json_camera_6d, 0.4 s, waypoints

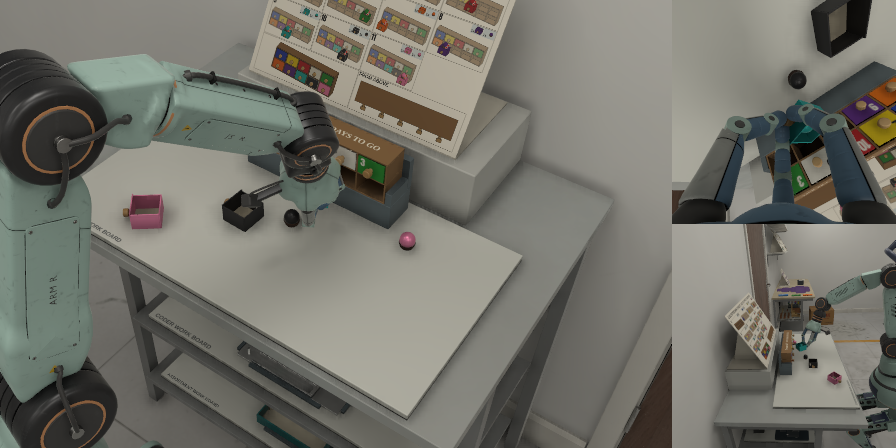R -37 -29 1241, 1 35 94, 7 -93 35, 5, tips 0 -5 145, 12 5 147, -12 4 146. Base. Camera 1732, 3 -71 -70
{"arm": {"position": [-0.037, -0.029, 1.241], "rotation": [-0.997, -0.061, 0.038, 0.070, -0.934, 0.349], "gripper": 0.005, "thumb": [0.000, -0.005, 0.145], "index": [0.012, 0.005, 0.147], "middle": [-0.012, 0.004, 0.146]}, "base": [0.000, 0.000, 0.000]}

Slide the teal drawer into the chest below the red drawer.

{"arm": {"position": [-0.078, -0.051, 1.259], "rotation": [-0.861, -0.370, 0.349, 0.466, -0.849, 0.251], "gripper": 0.000, "thumb": [0.000, -0.002, 0.144], "index": [-0.003, 0.001, 0.140], "middle": [0.002, 0.000, 0.139]}, "base": [0.000, 0.000, 0.000]}
